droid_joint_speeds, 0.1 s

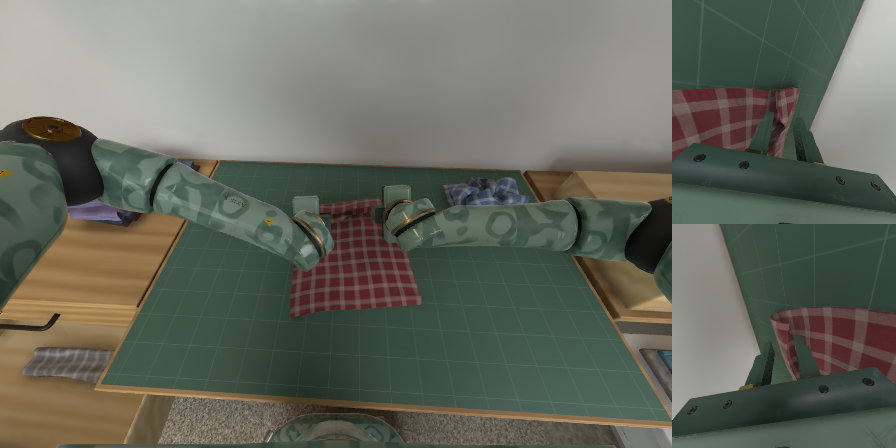R joints 83 35 -100 111 40 -85 26, 584 -114 838, 78 6 -62, -62 -5 -78, 29. L joints 100 16 -120 110 57 -97 58, 555 62 836, 77 6 -63, 63 4 78, 29. Torso joints 254. Base. Head 0 52. Camera 178 0 1281, 62 0 -78, 0 -100 0

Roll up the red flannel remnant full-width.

[0.31, -0.05, 0.12, -0.20, 1.04, 0.10, -0.55, 0.73, 0.20, 0.15, 0.24, -0.09, 0.64, 0.50, -0.71, 0.74, 0.000, 0.000, 0.000, 0.00, 0.00, 0.00]
